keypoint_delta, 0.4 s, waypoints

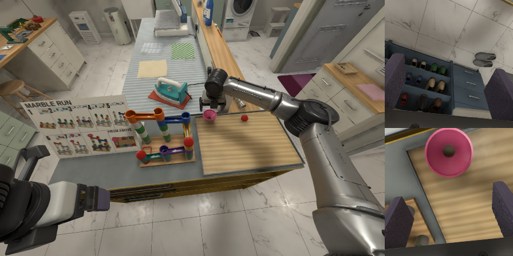R 97 490 439, 3 99 15, 100 -3 2, 94. L -238 316 0, 0 100 0, 95 0 31, 94. Base. Head -18 57. Camera 655, 0 84 54, 100 0 0

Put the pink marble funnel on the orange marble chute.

R501574502500495525498503484 L500500500 B500500500
